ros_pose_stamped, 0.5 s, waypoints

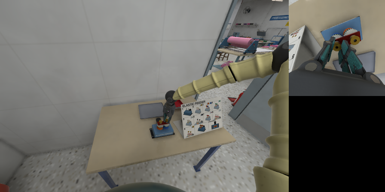R 660 -210 166, 0 0 -100, 47 88 0, 22. Camera 137 -4 785, 81 -3 -59, -4 -100 0
pose: {position: {x: 0.6598, y: -0.2097, z: 0.1657}, orientation: {x: 0.242, y: 0.970, z: -0.002, w: 0.001}}
gripper: {position: 0.0217}

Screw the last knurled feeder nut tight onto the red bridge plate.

pose: {position: {x: 0.6599, y: -0.2091, z: 0.1643}, orientation: {x: 0.702, y: 0.713, z: -0.001, w: 0.001}}
gripper: {position: 0.0119}
